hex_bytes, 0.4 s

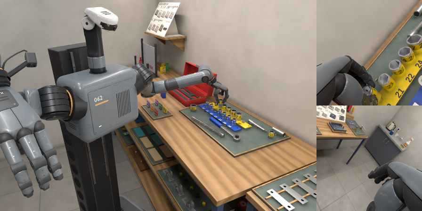R -223 254 319, 0 100 0, 75 0 -66, 96, tips 17 -13 122, 29 106 123, 6 107 125, -18 107 121. L 378 582 1292, 4 100 1, -100 4 -9, 16, tips 16 -31 123, 25 -62 124, 6 -65 125, -13 -42 57. Base. Camera 1453, -1 42 91, 100 2 0

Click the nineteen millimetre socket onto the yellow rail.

8008008008008008000008008008008008008008008008008008008007F78089358007F67FCFD1800800800800800800800800800800800800800800800
